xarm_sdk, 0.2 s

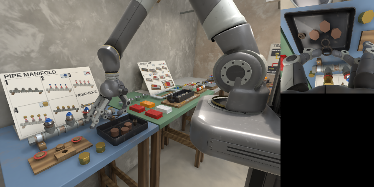R 512 24 916, 0 0 -100, 40 92 0, 29, tips 0 -28 158, 30 113 166, 0 24 160, -30 113 166. Base. Camera 119 510 1199, 45 -85 -27, -88 -47 -1
arm.set_servo_cartesian([511.9, 24.0, 916.2, 179.9, 0.1, 156.6])
arm.set_gripper_position(160)
arm.move_thumb(0.0, -28.2, 157.7)
arm.move_index(30.3, 113.4, 166.1)
arm.move_middle(0.0, 23.8, 160.0)
arm.move_ring(-30.3, 113.3, 166.1)
base.move(0.0, 0.0, 0.0)

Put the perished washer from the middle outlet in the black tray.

arm.set_servo_cartesian([507.8, 20.3, 888.9, 180.1, 0.1, 156.5])
arm.set_gripper_position(78)
arm.move_thumb(0.0, -26.3, 157.0)
arm.move_index(30.3, 113.8, 165.3)
arm.move_middle(0.0, 21.0, 159.0)
arm.move_ring(-30.3, 113.2, 166.1)
base.move(0.1, 0.0, 0.0)
